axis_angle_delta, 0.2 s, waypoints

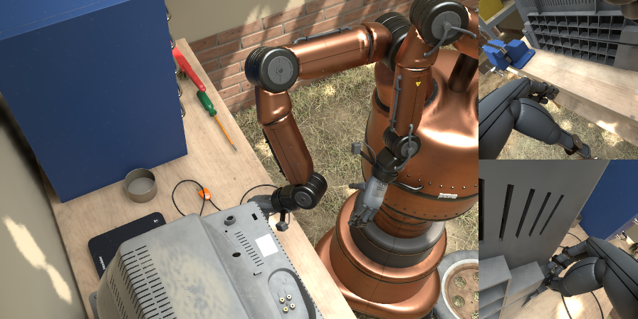R 407 -398 120, 31 -9 -95, -25 -97 1, 9, tips 13 28 104, 20 49 106, 5 51 105, -8 34 55. L 290 -171 166, -7 -45 -89, -94 -27 21, 81, tips 13 10 103, 18 -89 104, 3 -89 105, -11 -90 102. Camera 1044 -200 1384, -53 -20 -82, -33 94 -1

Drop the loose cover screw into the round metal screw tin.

right position: 0.0 0.0 0.0; gripper: 0.0; thumb: 0.0 0.5 0.0; index: 0.0 -0.7 0.0; middle: 0.0 -0.9 0.0; ring: 0.0 0.0 -0.1
left position: 0.0 0.0 0.0; rotation: 0.70 -0.38 -0.60 0.7
